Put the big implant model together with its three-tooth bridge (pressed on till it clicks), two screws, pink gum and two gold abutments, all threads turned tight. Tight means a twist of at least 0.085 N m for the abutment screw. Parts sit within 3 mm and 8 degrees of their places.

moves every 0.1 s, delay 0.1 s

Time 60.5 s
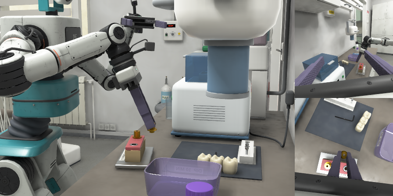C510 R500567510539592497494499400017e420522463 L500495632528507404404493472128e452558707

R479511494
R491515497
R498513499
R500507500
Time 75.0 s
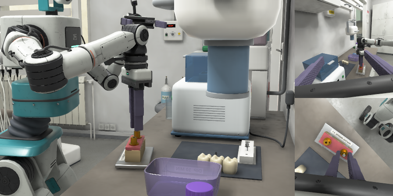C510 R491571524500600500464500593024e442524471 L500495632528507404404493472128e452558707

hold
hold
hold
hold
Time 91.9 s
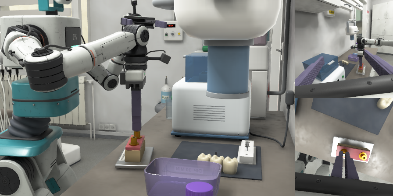C510 R491572524500600500485500401008e442523470 L500495632528507404404493472128e452558707

R500500500500552500500
R500500500500552500500
R500500500500552500500
R500500500500552500500
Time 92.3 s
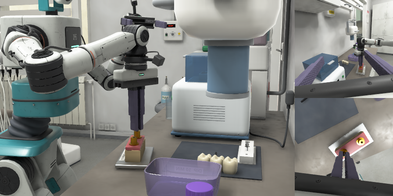C510 R491572524500600500418500443008e442524471 L500495632528507404404493472128e452558707

R500500500500553500500
R500500500500549500500
R500500500500541500500
R500500500500528500500
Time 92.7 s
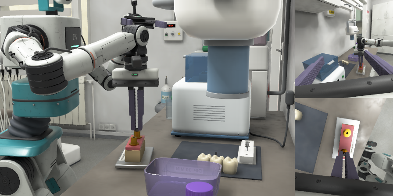C510 R491572524500600500402500518008e442525471 L500495632528507404404493472128e452558707

R500500500500513500500
hold
hold
R500500500500500500511
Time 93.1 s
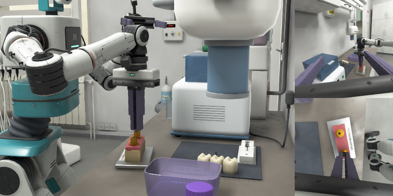C510 R491572524500600500409500542008e442525471 L500495632528507404404493472128e452558707

hold
hold
hold
R500500500500496500500
R500500500500479500500
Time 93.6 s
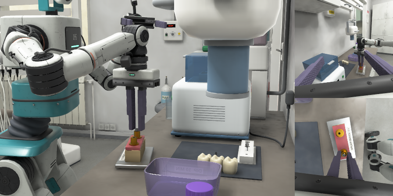C510 R491572524500600500410500543019e442525471 L500495632528507404404493472128e452558707

R500500500500461500500
R500500500500451500500
R500500500500447500500
R500500500500446500500e500495499
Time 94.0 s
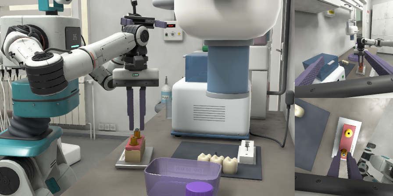C510 R491572524500600500400500493019e442525471 L500495632528507404404493472128e452558707

R500500500500446500500
R500500500500446500500
R500500500500445500500
R500500500500445499500
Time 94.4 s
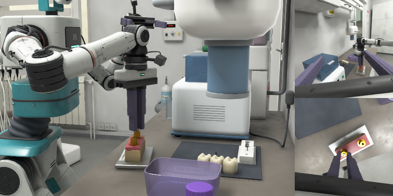C510 R491572524500600500438500421019e442524471 L500495632528507404404493472128e452558707

R500500500500446500500
R500500500500446500500
R500500500500445500500
R500500500500445500500
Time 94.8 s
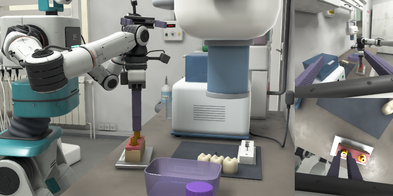C510 R491572524500600500517500402019e442523471 L500495632528507404404493472128e452558707

R500500500500446500500
R500500500500446500500
R500500500500446500500
R500500500500445500500
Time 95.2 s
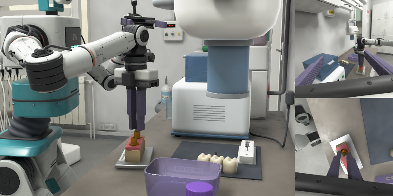C510 R491572524500600500585500447019e442523470 L500495632528507404404493472128e452558707

R500500500500445500500e499497499
R500500500500446500500
R500500500500446500500
R500500500500445500500
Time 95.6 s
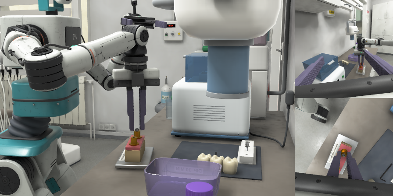C510 R491572524501600500596499528019e442522470 L500495632528507404404493472128e451558707

R500500500499445500500
R500500500499446500500
R500500500500446501500
R500500500500446501500
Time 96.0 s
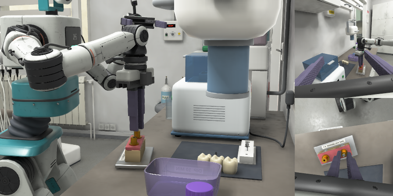C510 R491572524501600500544500590019e442522470 L500495632528507404404493472128e451558707

R500500500500446500500
R500500500500448500500e500495499
R500500500500454500500
R500500500500473500500
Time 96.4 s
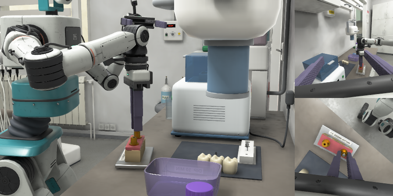C510 R491572524500600500464500593019e442521470 L500495632528507404404493472128e452558707

R500500500500491500500
hold
R500500500500500500481
hold
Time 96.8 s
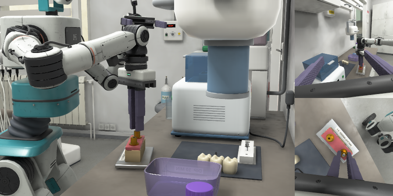C510 R491572524500600500442500582019e442521470 L500495632528507404404493472128e452558707

hold
hold
hold
hold
R500500500500504500500
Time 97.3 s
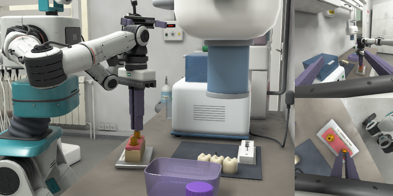C510 R491572524500600500442500582009e442521470 L500495632528507404404493472128e452558707

R500500500500521500500
R500500500500539500500
R500500500500549500500
R500500500500553500500
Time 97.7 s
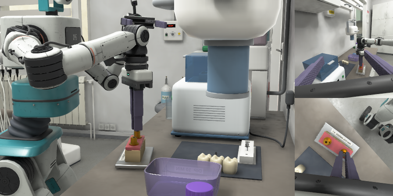C510 R491572524500600500471500596009e442521470 L500495632528507404404493472128e452558707

R500500500500554500500
R500500500500554500500
R500500500500554500500
R500500500500554500500
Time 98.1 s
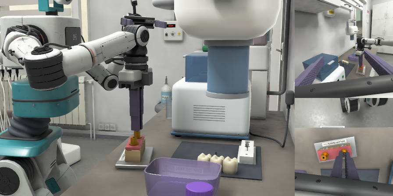C510 R491572524500600500550500587009e442522470 L500495632528507404404493472128e452558707

R500500500500555500500
R500500500500555500500
R500500500500554500500
R500500500500554500500e500498500
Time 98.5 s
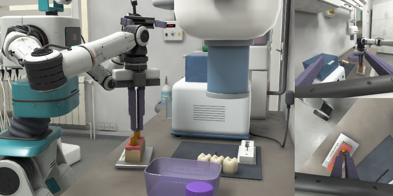C510 R491572524500600500598500521009e442523470 L500495632528507404404493472128e452558707

R500500500500555500500
R500500500500555500500
R500500500500554500500
R500500500500554500500
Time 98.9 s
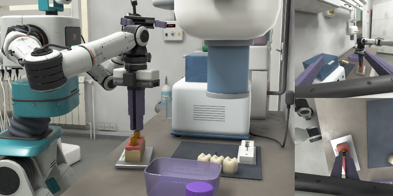C510 R491572524500600500581500441009e442523470 L500495632528507404404493472128e452558707

R500500500500555500500
R500500500500555500500
R500500500500554500500
R500500500500554500500
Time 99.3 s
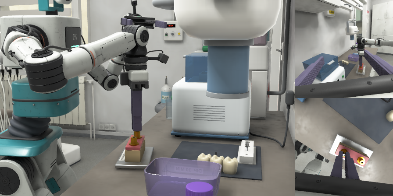C510 R491572524500600500510500401009e442524471 L500495632528507404404493472128e452558707

R500500500500554500500
R500500500500555500500e501497500
R500500500500555500500
R500500500500554500500
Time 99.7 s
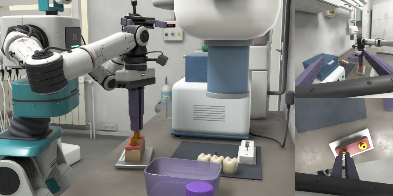C510 R491572524500600500433500426009e442524471 L500495632528507404404493472128e452558707

R500500500500554500500
R500500500500554500500
R500500500500552500500
R500500500500546500500
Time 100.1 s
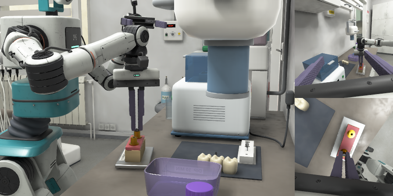C510 R491572524500600500400500499009e442524471 L500495632528507404404493472128e452558707

R500500500500527500500
R500500500500509500500
hold
hold
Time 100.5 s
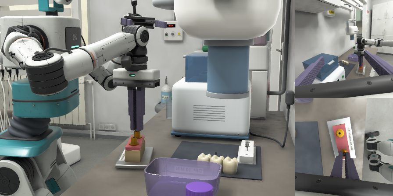C510 R491572524500600500409500542009e442525471 L500495632528507404404493472128e452558707

R500500500500500500510
hold
hold
hold
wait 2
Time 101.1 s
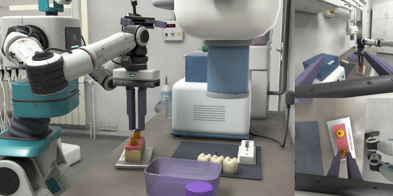C510 R491572524500600500409500542019e442525471 L500495632528507404404493472128e452558707

R500500500500496500500
R500500500500480500500
R500500500500462500500
R500500500500451500500
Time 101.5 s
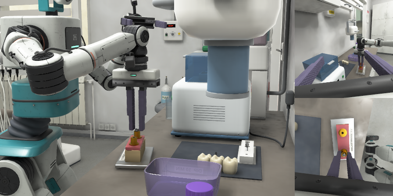C510 R491572524500600500402500522019e442525471 L500495632528507404404493472128e452558707

R500500500500447500500
R500500500500446500500
R500500500500445500500
R500500500500445500500
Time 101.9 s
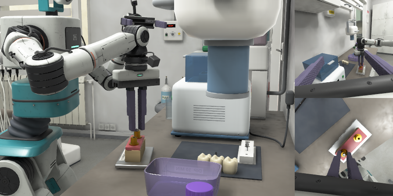C510 R491572524500600500417500444019e442525471 L500495632528507404404493472128e452558707

R500500500500446500500
R500500500500446500500e499496499
R500500500500445500500
R500500500500445500500
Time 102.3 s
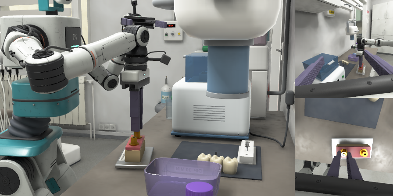C510 R491572524500600500486500401019e442524471 L500495632528507404404493472128e452558707

R500500500500446500500
R500500500500446500500
R500500500501445500500
R500500500501445500500
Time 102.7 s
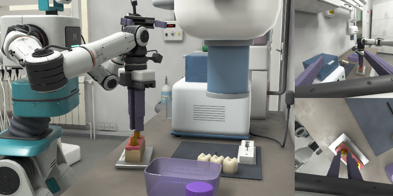C510 R491572524500600500564500423019e442523471 L500495632528507404404493472128e451558707

R500500500500446500500
R500500500499446500500
R500500500500445500500
R500500500500445500500
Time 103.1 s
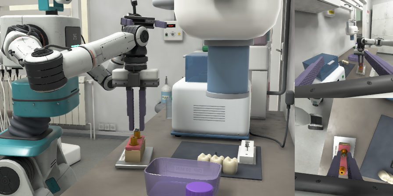C510 R491572524500600500600500497019e442523470 L500495632528507404404493472128e451558707

R500500500500446500500
R500500500500446500500
R500500500500446500500e500495499
R500500500499446500500
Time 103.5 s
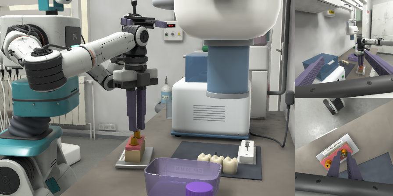C510 R491572524501600500569499572019e442523470 L500495632528507404404493472128e451558707

R500499500500445500500
R500500500500445501500
R500500499500446500500
R500500500500449500500
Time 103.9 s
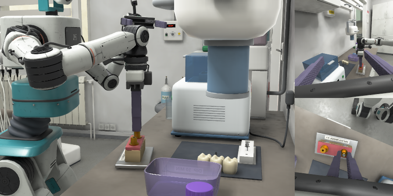C510 R491572524500600500493500600019e442522470 L500495632528507404404493472128e452558707

R500500500500455500500
R500500500500472500500
R500500500
hold
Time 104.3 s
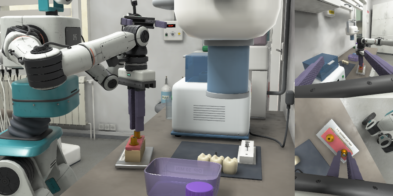C510 R491572524500600500443500582019e442522470 L500495632528507404404493472128e452558707

R500500500499500500482
hold
hold
hold
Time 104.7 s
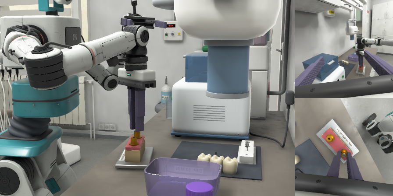C510 R491572524500600500442500582019e442522470 L500495632528507404404493472128e452558707

hold
hold
R500500500501504500500
R500500500501520500500
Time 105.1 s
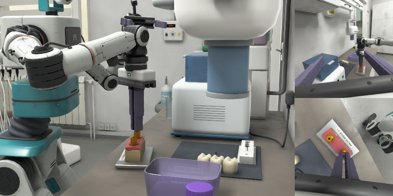C510 R491572524500600500443500582008e442522470 L500495632528507404404493472128e452558707

R500500500500539500500
R500500500500549500500
R500500500500553500500
R500500500500554500500
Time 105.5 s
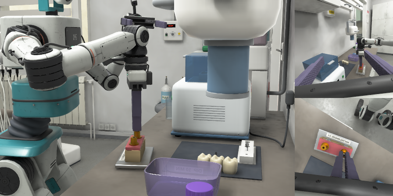C510 R491572524500600500500500600008e442522470 L500495632528507404404493472128e452558707

R500500500500554500500e500498500
R500500500500555500500
R500500500500555500500
R500500500500554500500
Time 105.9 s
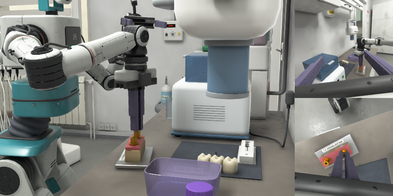C510 R491572524500600500574500567008e442522470 L500495632528507404404493472128e451558707

R500500500500554500500
R500500500500555500500
R500500500500555500500
R500500500500554500500
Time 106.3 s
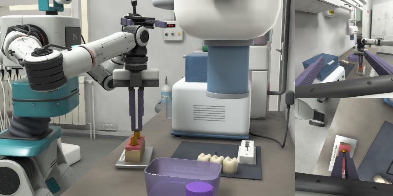C510 R491572524500600500599500489008e442523470 L500495632528507404404493472128e451558707

R500500500500554500500
R500500500500554500500e499499499
R500500500500555500500
R500500500500555500500
